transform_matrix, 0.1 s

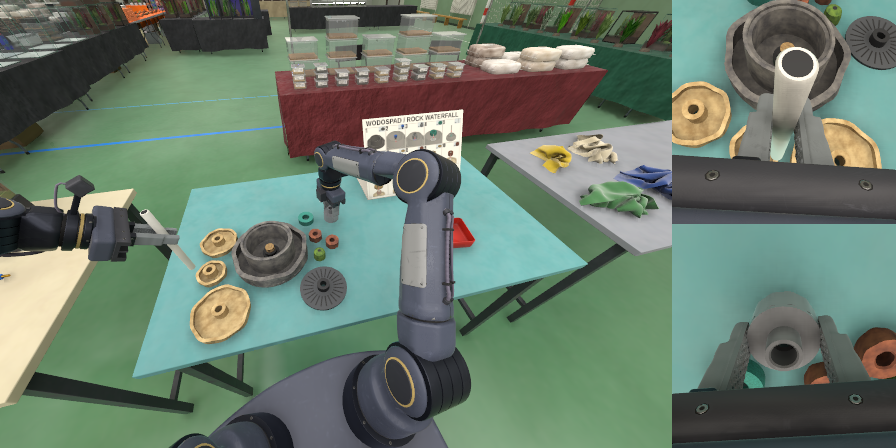R 586 -222 51, 0 0 -100, -99 -16 0, 50. L 477 194 225, 19 -74 -64, -97 -25 0, 15. Base. Head -21 47. Camera 47 -29 607, 63 -25 -73, -37 -93 0
right matrix: 0.165 -0.986 -0.002 0.586 -0.986 -0.165 0.002 -0.222 -0.003 0.001 -1.000 0.051; gripper: 0.050
left matrix: 0.164 -0.968 0.191 0.477 -0.621 -0.252 -0.742 0.194 0.766 0.003 -0.643 0.225; gripper: 0.015
base: 0.000 0.000 0.000
head: -0.375 0.820

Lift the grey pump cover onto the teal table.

right matrix: 0.132 -0.991 -0.004 0.586 -0.991 -0.132 0.002 -0.224 -0.003 0.003 -1.000 0.045; gripper: 0.040
left matrix: 0.163 -0.968 0.192 0.477 -0.621 -0.252 -0.742 0.194 0.766 0.002 -0.642 0.225; gripper: 0.001
